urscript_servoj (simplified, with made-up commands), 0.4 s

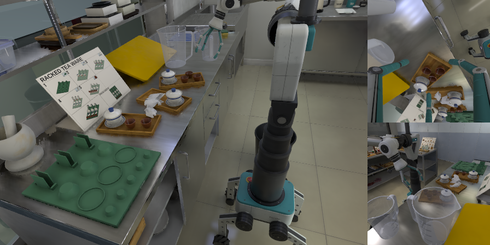R joints 48 105 -45 127 102 -59 -92, 462 -456 1003, 37 23 -90, -46 89 4, 125, tips 0 -68 200, 60 35 200, -60 35 200. Torso joints 340. Base. Camera 73 849 1475, 33 -74 -59, -93 -35 -9
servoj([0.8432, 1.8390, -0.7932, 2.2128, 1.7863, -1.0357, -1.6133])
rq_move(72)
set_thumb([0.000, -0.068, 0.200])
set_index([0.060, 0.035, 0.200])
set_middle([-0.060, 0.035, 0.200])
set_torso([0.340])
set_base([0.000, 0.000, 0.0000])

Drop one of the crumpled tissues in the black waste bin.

servoj([0.8907, 1.6873, -0.8509, 2.1857, 1.8608, -0.8681, -2.0961])
rq_move(122)
set_thumb([0.000, -0.050, 0.200])
set_index([0.044, 0.025, 0.200])
set_middle([-0.044, 0.026, 0.200])
set_base([0.000, 0.000, -0.0002])
